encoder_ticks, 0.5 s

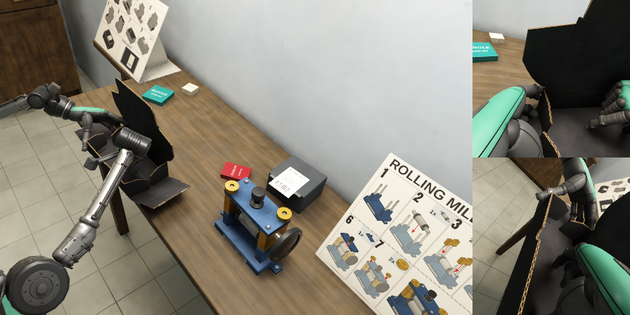R joints 67 20 -40 75 69 -80 -51, 620 -49 836, 15 -2 -99, 14 99 0, 53, tips 13 0 124, 14 93 125, 6 43 73, -10 40 64, -21 39 58. L joints 39 32 -23 102 56 -53 51, 612 87 857, 7 -79 -60, -99 -11 2, 96, tips 14 30 113, 23 -125 114, 4 -126 121, -13 -93 122, -25 -87 108. Torso joints 169. Base. Camera 377 -727 1559, 49 53 -69, 78 -62 7
2814,2270,1597,2903,2831,1139,1472,53,13,0,124,14,93,125,6,43,73,-10,40,64,-21,39,58,2491,2413,1788,3204,2682,1445,2625,96,14,30,113,23,-125,114,4,-126,121,-13,-93,122,-25,-87,108,169,0,0,2048

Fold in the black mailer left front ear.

2806,2268,1593,2884,2830,1147,1458,54,15,0,124,15,94,125,6,43,72,-10,40,64,-21,40,57,2498,2407,1782,3195,2684,1442,2621,96,15,29,113,23,-121,117,4,-126,121,-12,-90,121,-28,-81,110,168,0,0,2048
